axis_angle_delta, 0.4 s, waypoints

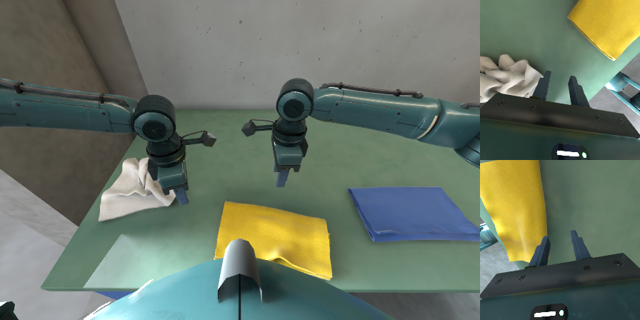R 426 -102 913, -1 -1 -100, 100 -1 -1, 41. L 377 140 906, 0 0 -100, -96 -28 0, 35. Base. Head 0 45. Camera 110 0 1286, 71 0 -71, 0 -100 0

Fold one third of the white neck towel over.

right position: 0.7 0.3 0.0; rotation: 0.22 -0.96 -0.16 0.3
left position: 0.5 0.6 0.0; rotation: 0.80 -0.20 0.57 0.3
head: 0.0 -0.1
